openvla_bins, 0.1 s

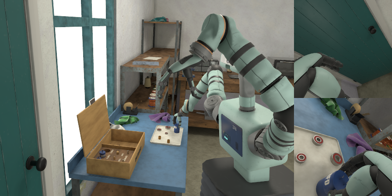R 215 195 1834, -3 96 28, -51 -26 82, 33, tips 13 15 104, 18 61 105, 3 61 105. L 85 -12 721, -3 96 28, 98 -3 19, 81, tips 13 10 103, 18 -89 104, 3 -90 105. Base. Camera 758, 3 -96 -28

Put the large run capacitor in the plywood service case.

128 128 128 128 128 128 59 128 128 128 128 128 128 128 128 128 128 128 128 128 128 128 255 128 128 128 128 128 128 128 128 128 128 128 128
